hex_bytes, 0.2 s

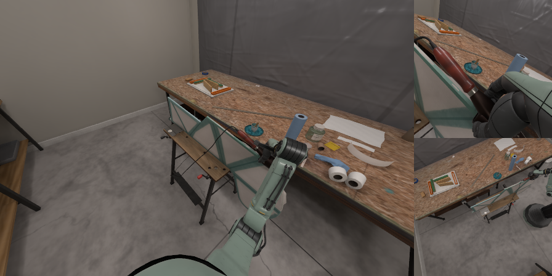R 276 531 476, -18 96 19, 53 -7 85, 41, tips 20 36 148, 27 90 149, 5 102 149, -16 97 145. Base. Head -31 40. Camera 1558, 0 65 76, 100 0 0

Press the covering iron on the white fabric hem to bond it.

7B97E47FB7EF84080BC70800800800800800800800800800800800800800800800800800
